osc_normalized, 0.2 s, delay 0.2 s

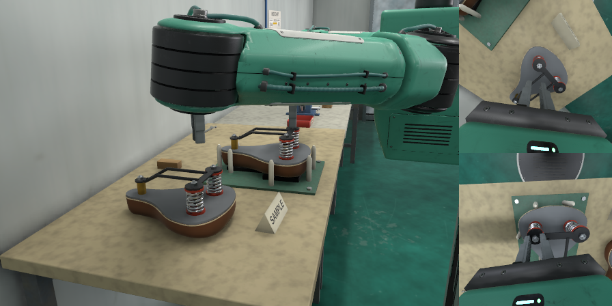R 375 -118 145, 0 0 -100, -20 98 0, 20. L 501 228 187, 0 0 -100, -63 78 0, 17. Base. Camera 118 969 414, 37 -88 -31, -93 -38 -3

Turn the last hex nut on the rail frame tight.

[0.000, -0.003, 0.005, 0.000, 0.002, 0.334, 0.64, 0.000, 0.000, 0.000, 0.000, 0.000, 0.000, 0.68, 0.000, 0.000, 0.000]
